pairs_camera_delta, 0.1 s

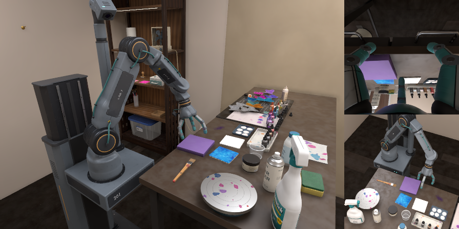R 115 94 1132, 30 94 17, 88 -34 33, 121, tips 0 -69 147, 59 34 147, -59 34 147. Camera 545, -2 -92 -39

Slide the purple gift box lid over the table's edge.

position x=-22 y=+10 z=-26 grip=-1 thumb thumb_x=+0 thumb_y=+0 thumb_z=+0 index index_x=+0 index_y=+0 index_z=+0 middle middle_x=+0 middle_y=+0 middle_z=+0
